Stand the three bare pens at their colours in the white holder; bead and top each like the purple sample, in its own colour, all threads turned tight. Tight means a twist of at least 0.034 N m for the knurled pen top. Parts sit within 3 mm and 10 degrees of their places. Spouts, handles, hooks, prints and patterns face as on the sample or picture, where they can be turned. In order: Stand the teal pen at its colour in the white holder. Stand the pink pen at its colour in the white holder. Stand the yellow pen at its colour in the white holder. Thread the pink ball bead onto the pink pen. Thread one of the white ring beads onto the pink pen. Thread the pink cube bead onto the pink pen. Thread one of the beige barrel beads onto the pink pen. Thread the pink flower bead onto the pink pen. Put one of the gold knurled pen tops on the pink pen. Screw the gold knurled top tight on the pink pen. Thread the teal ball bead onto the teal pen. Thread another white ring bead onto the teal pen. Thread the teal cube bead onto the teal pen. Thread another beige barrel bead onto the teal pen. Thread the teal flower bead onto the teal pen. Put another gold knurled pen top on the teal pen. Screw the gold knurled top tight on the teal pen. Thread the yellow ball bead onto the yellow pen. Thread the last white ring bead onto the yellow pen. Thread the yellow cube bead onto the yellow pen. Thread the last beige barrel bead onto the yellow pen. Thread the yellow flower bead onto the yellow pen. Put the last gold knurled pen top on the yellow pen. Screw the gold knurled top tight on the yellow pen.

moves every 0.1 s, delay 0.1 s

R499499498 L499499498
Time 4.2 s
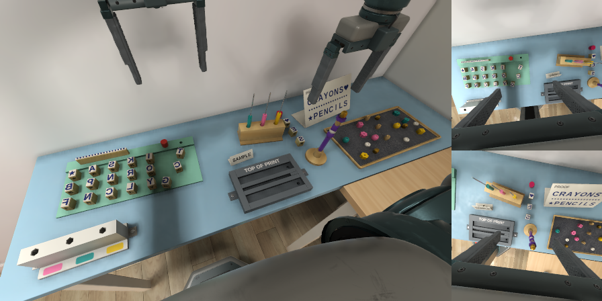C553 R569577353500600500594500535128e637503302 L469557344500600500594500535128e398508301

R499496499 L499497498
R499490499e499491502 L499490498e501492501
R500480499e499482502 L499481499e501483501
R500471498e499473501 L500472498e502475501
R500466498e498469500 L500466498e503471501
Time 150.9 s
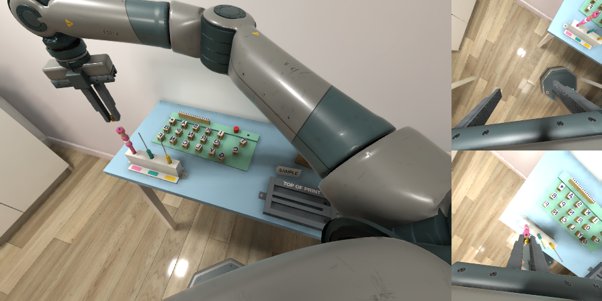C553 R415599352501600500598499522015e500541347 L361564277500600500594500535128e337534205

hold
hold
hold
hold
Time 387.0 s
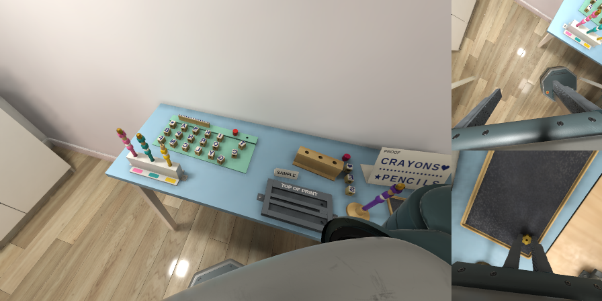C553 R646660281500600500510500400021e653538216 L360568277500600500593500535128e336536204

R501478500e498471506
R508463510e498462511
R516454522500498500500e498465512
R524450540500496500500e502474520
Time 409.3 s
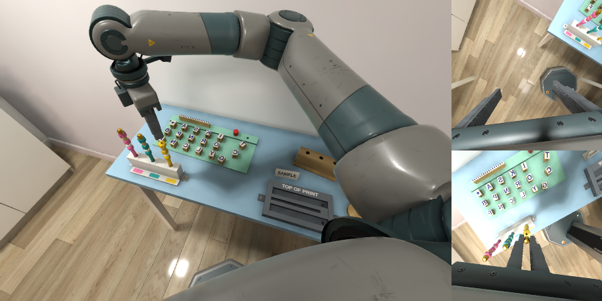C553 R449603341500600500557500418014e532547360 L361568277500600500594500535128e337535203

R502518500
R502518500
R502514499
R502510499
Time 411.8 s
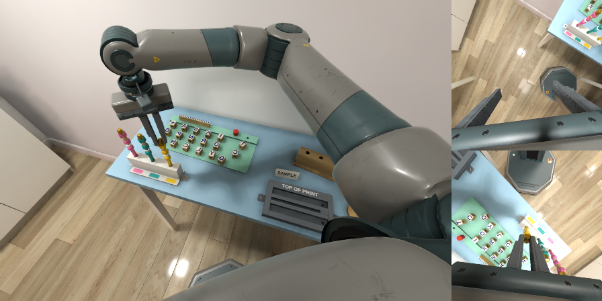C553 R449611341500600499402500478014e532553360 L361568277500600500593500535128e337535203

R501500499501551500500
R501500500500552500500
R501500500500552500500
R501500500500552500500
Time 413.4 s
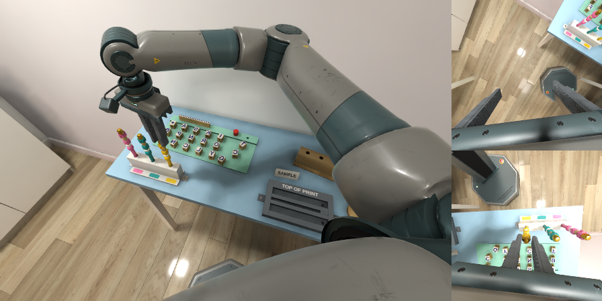C553 R449612341500600500404500529024e532553360 L361568277500600500593500535128e337535203

R502499499500430500500
R501499499500430500500
R501499499500430500500
R501499499500430500500
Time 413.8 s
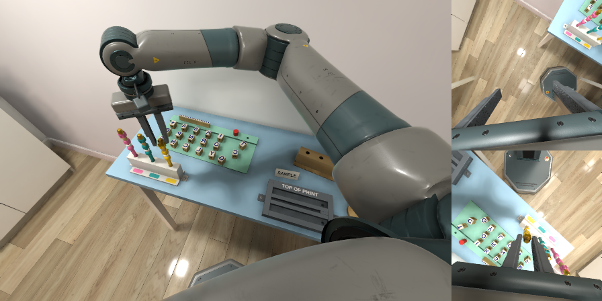C553 R449612341501600500412500453024e532553360 L361568277500600500593500535128e337535203

R502499499500430501500
R502499499500430501500
R502499500500430501500
R501499500500430500500
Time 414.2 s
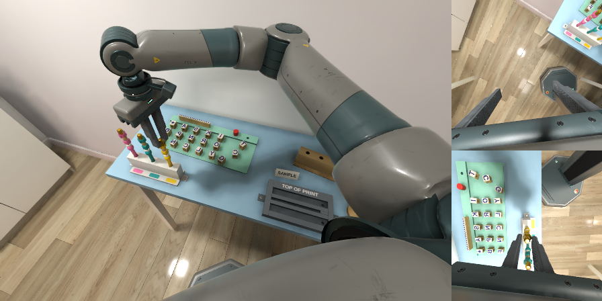C553 R449612341500600500472500404024e532553360 L361568277500600500593500535128e337535203

R501499500500430500500
R501499499500430500500
R501499499500430500500
R502499499500430500500
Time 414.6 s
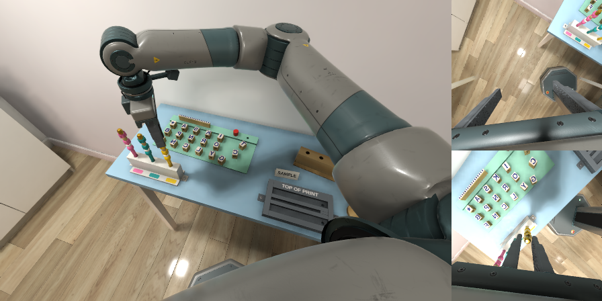C553 R449612341500600500549500413024e532553360 L361568277500600500594500535128e337535203

R502499499500430500500
R502500499500430500500
R501500499500430500500
R501499499500430500500
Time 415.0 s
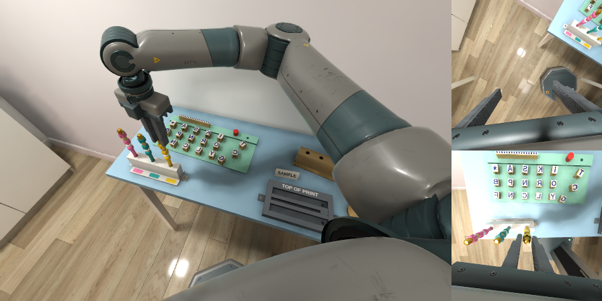C553 R449612341500600500597500474024e532552360 L361568277500600500593500535128e337535203

R501499499500430500500
R502499499500430500500
R502499499500430500500
R502499499500430500500
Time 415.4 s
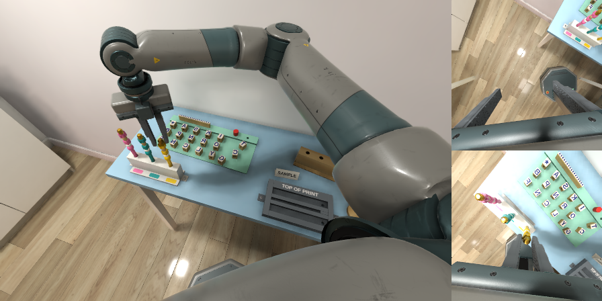C553 R449612341500600500586500551024e532552360 L361568277500600500593500535128e337535203

R501499500500430500500
R501499500500430500500
R501499499500433500500
R502499499500452500500
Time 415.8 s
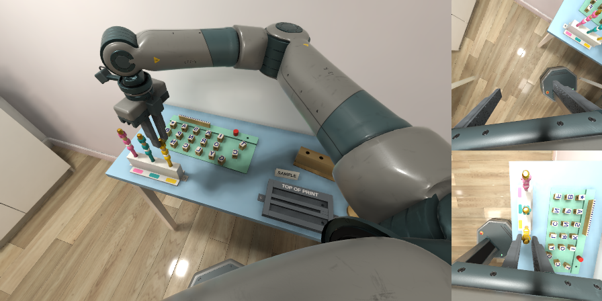C553 R449612341500600500525500597024e532552360 L361568277500600500593500535128e337535203

R502499499500473500500
hold
hold
hold
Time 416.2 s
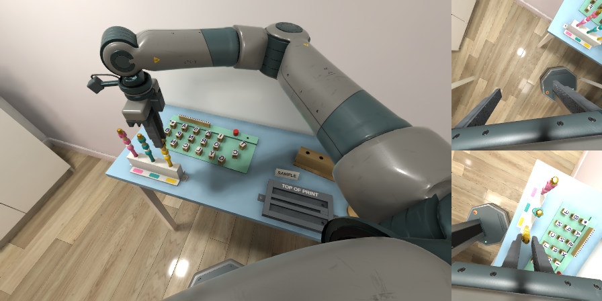C553 R449612341500600500501500600024e532552360 L361568277500600500593500535128e337535203

hold
R501499499500522500486
R501499499500544500500
R501499499500562500500
R501499499500568500500
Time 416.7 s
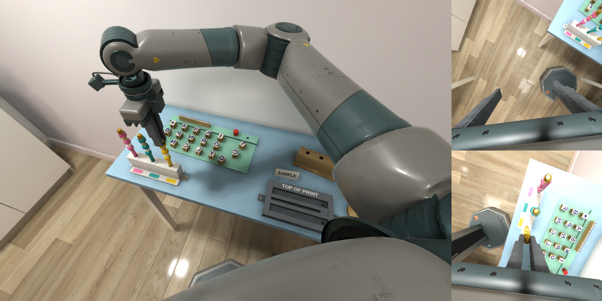C553 R449612341500600500529500596015e532552360 L361568277500600500593500535128e337535203

R501499499501570500500
R502499499501570500495
R502499499501570501500
R502499499500570501500
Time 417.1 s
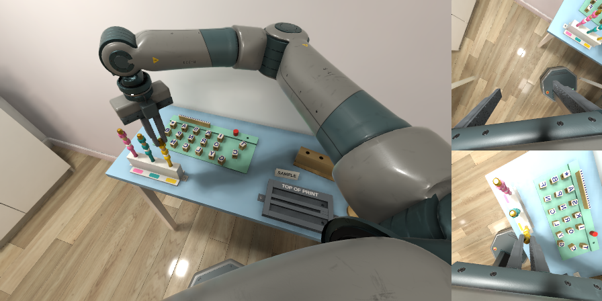C553 R449612341501600500588499547014e532552360 L361568277500600500593500535128e337535203

R502499499500570501500
R501499499500570500500
R501499499500570500500
R501499499500570500500
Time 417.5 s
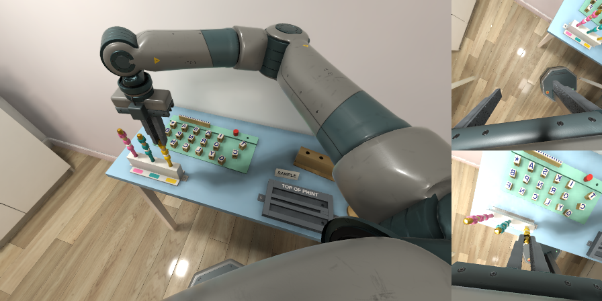C553 R449612341500600500595500470014e532553360 L361568277500600500593500535128e337535203

R501499499501570500500
R502499499501570500500e500499500
R502499499501570500500
R502499500500570501500
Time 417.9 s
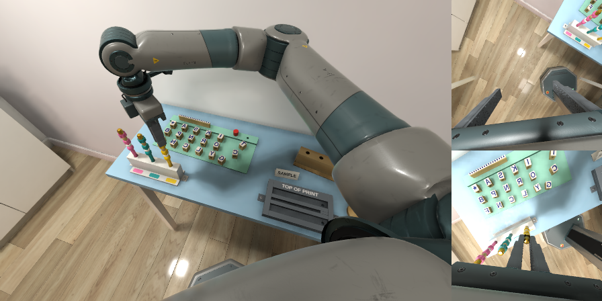C553 R449612341501600500545500411014e532553360 L361569277500600500593500535128e337535203

R502499500500571501500
R501499500500571500500
R501499499501570500500
R501499499501570500500
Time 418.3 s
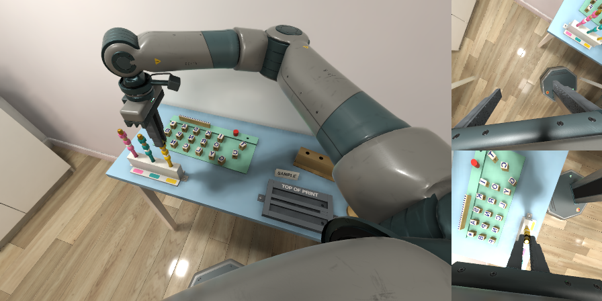C553 R449612341500600499468499405014e532554360 L361569277500600500593500535128e337535203

R501499499501570500500
R502499500500570500500
R502499500500570500500e499498500
R502499500500570500500
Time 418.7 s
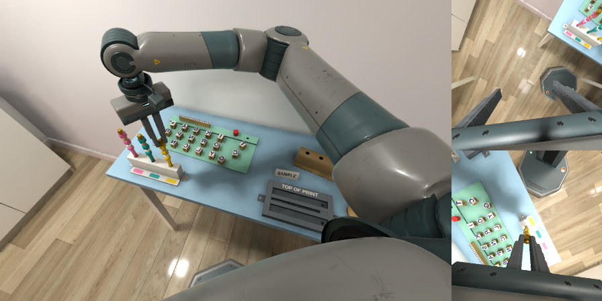C553 R449612341500600500415500448014e532554360 L361569277500600500593500535128e337536203

R502499499500570500500
R502499499500570500500
R502499499500570499500
R501499499500567499500
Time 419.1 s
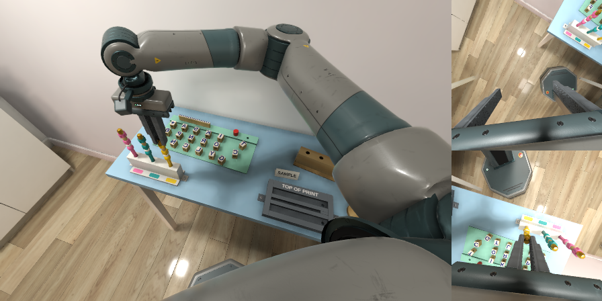C553 R449612341500600500406500534014e532553360 L361568277500600500593500535128e337535203

R501499499500548499500
R502499499500527500500
R502499499
hold
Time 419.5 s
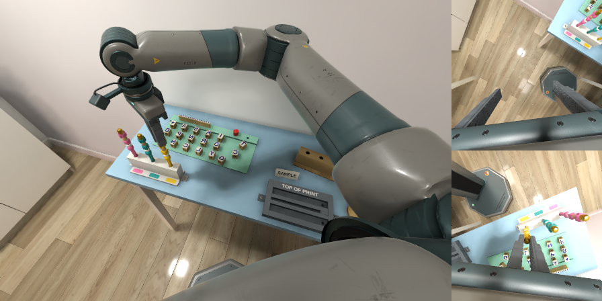C553 R449612341500600500435500576014e532553360 L361568277500600500593500535128e337535203

hold
hold
R501499499500478500510
R502499499500456500500
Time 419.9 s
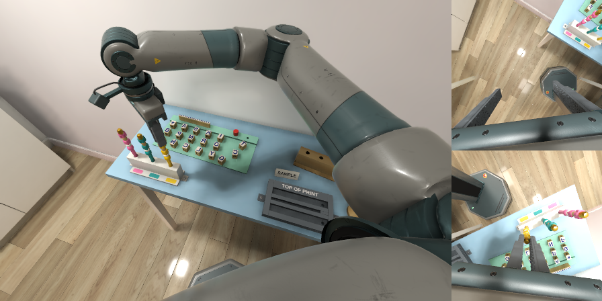C553 R449612341500600500435500576014e532553360 L361568277500600500594500535128e337535203

R502499499500438500500
R502499500500432500500
R501499500500431500500
R501499499500430500500
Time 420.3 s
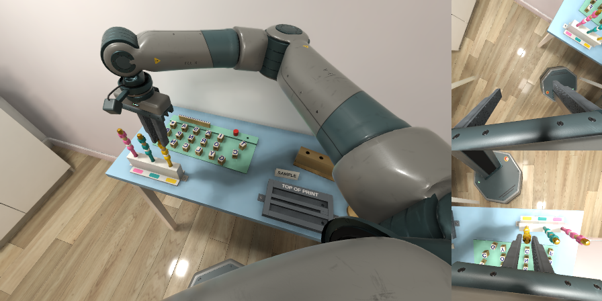C553 R449612341500600500405500530024e532553360 L361568277500600500593500535128e337535203

R501499499500430500500
R502499499500430500500
R502499499500430500500
R502499499500430500500
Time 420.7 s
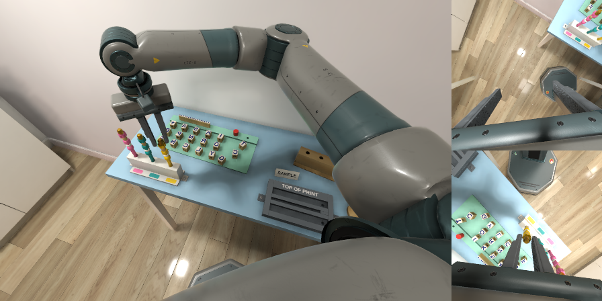C553 R449612341500600500417500445024e532553360 L361568277500600500593500535128e337535203

R502499499500430501500
R501499499500430501500
R501499499500430500500
R501499499500430500500
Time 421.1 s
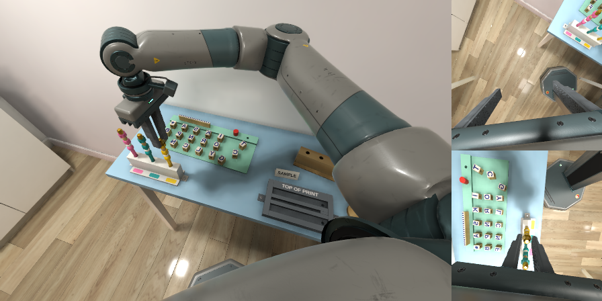C553 R449612341500600500481500402024e532553360 L361568277500600500593500535128e337535203

R501499499500430500500
R502499500500430500500
R502499500500430500500
R502499500500430500500
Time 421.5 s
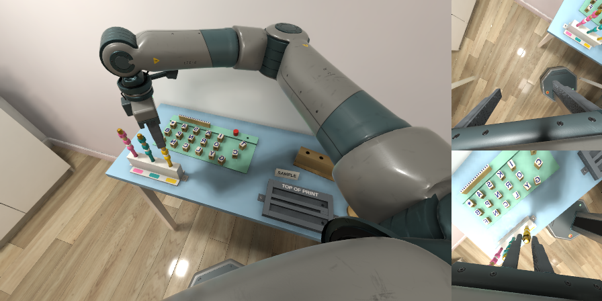C553 R449612341500600500557500418024e532553360 L361568277500600500593500535128e337535203

R501499499500430500500
R501499499500430500500
R501499499500430500500
R501499499500430500500
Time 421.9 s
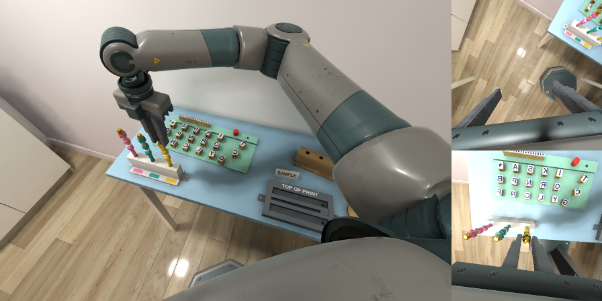C553 R449612341500600500599500483024e532552360 L361568277500600500593500535128e337535203

R502499499500430500500
R502499499500430500500
R502499499500430500500
R501499499500430500500
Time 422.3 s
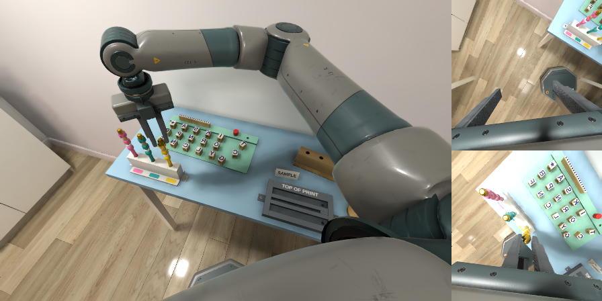C553 R449612341500600500581500559024e532552360 L361568277500600500593500535128e337535203

R501499499500430500500
R501499500500433500500
R502499500500452500500
R502499499500473500500
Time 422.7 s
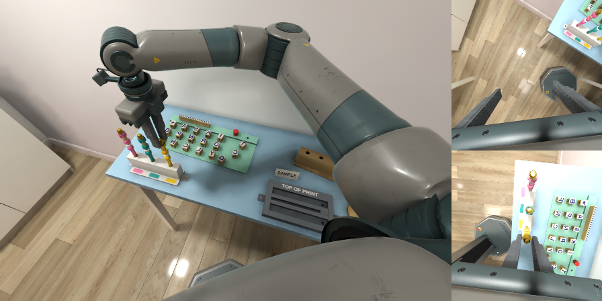C553 R449612341500600500517500599024e532552360 L361568277500600500593500535128e337535203

R502499499
hold
hold
hold
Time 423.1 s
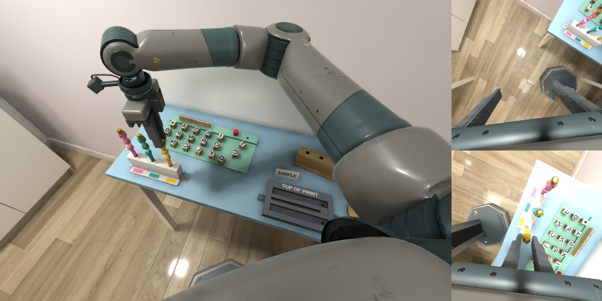C553 R449612341500600500502500600024e532552360 L361568277500600500593500535128e337535203

R501499499500522500486
R501499499500544500500
R501499499500562500500
R502499499500568500500
